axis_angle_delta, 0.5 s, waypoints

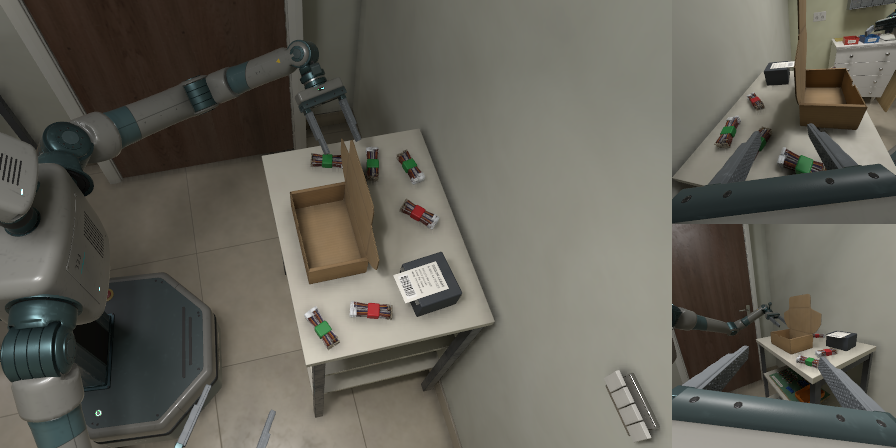R 438 -369 149, 43 90 -7, 88 -43 -20, 128. L 742 292 98, 31 -81 -50, -93 -37 1, 86. Base. Camera 571 -599 1296, 9 47 -88, 99 -13 3

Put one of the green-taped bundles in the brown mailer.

right position: 0.0 0.0 0.0; rotation: 0.30 -0.89 0.34 0.1
left position: 8.2 -1.6 -2.4; rotation: 0.89 0.24 -0.39 18.4
base: 0.0 0.0 0.0
